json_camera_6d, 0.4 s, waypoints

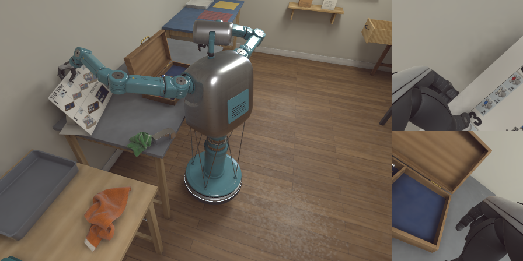R 59 -589 1765, 0 72 69, -80 -42 44, 40, tips 15 9 125, 15 84 125, 7 44 74. L -739 -296 1385, -23 69 68, 97 20 13, 7, tips 16 -37 122, 21 -59 124, 4 -60 124. Base. Camera 1824, 1 -72 -69
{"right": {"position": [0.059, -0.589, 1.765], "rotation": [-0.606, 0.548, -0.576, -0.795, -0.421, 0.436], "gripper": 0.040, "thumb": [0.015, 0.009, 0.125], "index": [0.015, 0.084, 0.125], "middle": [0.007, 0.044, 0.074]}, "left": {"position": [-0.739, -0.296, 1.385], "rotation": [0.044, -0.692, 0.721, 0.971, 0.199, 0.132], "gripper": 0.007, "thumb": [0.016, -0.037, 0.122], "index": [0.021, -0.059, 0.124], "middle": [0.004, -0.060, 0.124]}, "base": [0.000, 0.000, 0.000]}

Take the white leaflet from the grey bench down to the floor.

{"right": {"position": [0.059, -0.589, 1.765], "rotation": [-0.606, 0.548, -0.576, -0.795, -0.421, 0.436], "gripper": 0.040, "thumb": [0.015, 0.009, 0.125], "index": [0.015, 0.084, 0.125], "middle": [0.007, 0.044, 0.074]}, "left": {"position": [-0.717, -0.304, 1.378], "rotation": [0.044, -0.693, 0.720, 0.980, 0.170, 0.104], "gripper": 0.000, "thumb": [0.018, -0.052, 0.117], "index": [0.020, -0.048, 0.120], "middle": [0.004, -0.055, 0.122]}, "base": [0.000, 0.000, 0.000]}
